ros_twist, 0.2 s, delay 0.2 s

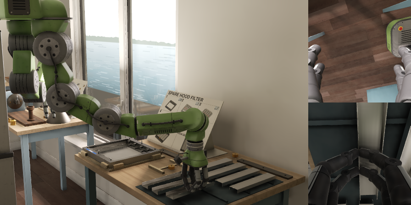R 494 -452 38, 0 0 -100, -9 100 0, 0, tips 18 -6 146, 18 5 146, -18 5 145, -18 -7 145. L 270 551 149, 0 0 -100, -23 -97 0, 126, tips 18 74 147, 18 -74 147, -18 -74 147, -18 74 147. Base. Camera -323 -1514 626, 51 84 -20, 85 -52 0

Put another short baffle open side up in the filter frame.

right_twist: {linear: {x: -0.009, y: 0.240, z: 0.020}, angular: {x: 0.01, y: 0.04, z: 0.00}}
right_gripper: {position: 0.000}
right_thumb: {thumb_x: 0.000, thumb_y: 0.000, thumb_z: 0.000}
right_index: {index_x: 0.000, index_y: 0.000, index_z: 0.000}
right_middle: {middle_x: 0.000, middle_y: 0.000, middle_z: 0.000}
right_ring: {ring_x: 0.000, ring_y: 0.000, ring_z: 0.000}
left_twist: {linear: {x: 0.000, y: 0.002, z: -0.001}, angular: {x: 0.00, y: 0.00, z: 0.00}}
left_gripper: {position: 0.126}
left_thumb: {thumb_x: 0.000, thumb_y: 0.000, thumb_z: 0.000}
left_index: {index_x: 0.000, index_y: 0.000, index_z: 0.000}
left_middle: {middle_x: 0.000, middle_y: 0.000, middle_z: 0.000}
left_ring: {ring_x: 0.000, ring_y: 0.000, ring_z: 0.000}
cmd_vel: {linear: {x: 0.000, y: 0.000}, angular: {z: 0.00}}
